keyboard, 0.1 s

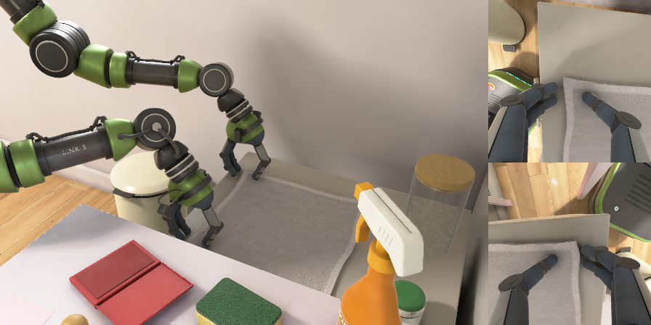R -99 621 683, 1 100 0, -89 1 45, 35, tips 0 -27 145, 12 26 146, -12 25 146. L 3 621 910, 0 100 0, 89 0 -45, 36, tips 0 27 145, 12 -26 146, -12 -26 146. Camera 639, 0 55 84, 100 0 0

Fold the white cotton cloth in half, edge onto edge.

R> f1 L> f1
